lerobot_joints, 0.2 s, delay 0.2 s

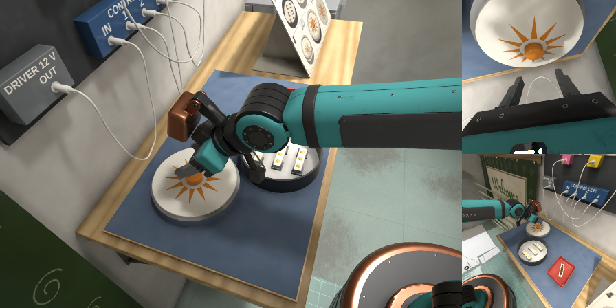R joints 11 -10 116 0 28 0, 696 -124 115, 71 -14 -69, 19 98 0, 65. Camera 508 247 580, 17 -64 -75, -98 -18 -7
{"j1.pos": 11.0, "j2.pos": -9.7, "j3.pos": 115.5, "j4.pos": 0.1, "j5.pos": 27.6, "j6.pos": -0.1, "grip.pos": 59}

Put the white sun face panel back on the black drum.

{"j1.pos": 11.0, "j2.pos": -9.2, "j3.pos": 117.4, "j4.pos": 0.1, "j5.pos": 25.3, "j6.pos": -0.1, "grip.pos": 51}
